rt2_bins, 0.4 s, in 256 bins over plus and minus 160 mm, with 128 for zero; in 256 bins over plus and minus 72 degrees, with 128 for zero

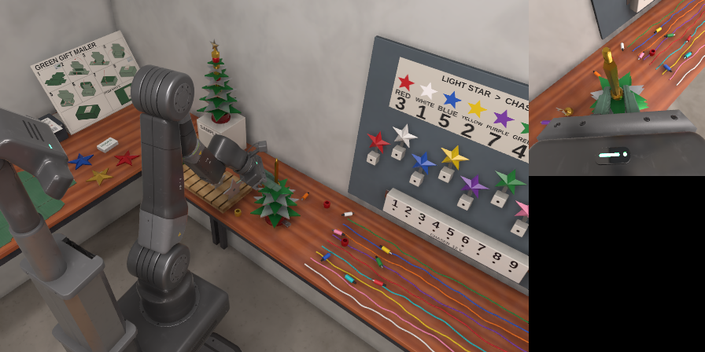R 493 -81 161, 47 -53 -71, -75 -66 0, 22. Base. Camera -365 -581 1112, 62 39 -68, 53 -85 0

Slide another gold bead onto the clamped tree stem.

0 128 128 127 128 128 128 178 128 128 128
